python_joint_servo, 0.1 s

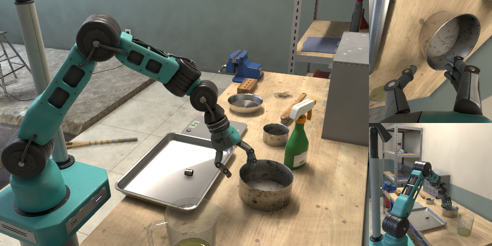R joints -30 33 97 14 26 -15, 561 228 111, 45 0 -89, 72 58 37, 53, tips 0 -34 122, 19 34 123, 0 34 123, -19 34 123. Camera 811 -592 704, -40 79 -47, 90 43 -4
arm.servo_j([-0.516, 0.571, 1.700, 0.245, 0.447, -0.263])
arm.gripper.move(0.053)
arm.move_thumb(0.000, -0.034, 0.122)
arm.move_index(0.019, 0.034, 0.123)
arm.move_middle(0.000, 0.034, 0.123)
arm.move_ring(-0.019, 0.034, 0.123)

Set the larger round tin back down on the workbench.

arm.servo_j([-0.509, 0.488, 1.727, 0.251, 0.501, -0.282])
arm.gripper.move(0.061)
arm.move_thumb(0.000, -0.039, 0.122)
arm.move_index(0.019, 0.036, 0.123)
arm.move_middle(0.000, 0.037, 0.123)
arm.move_ring(-0.019, 0.037, 0.123)
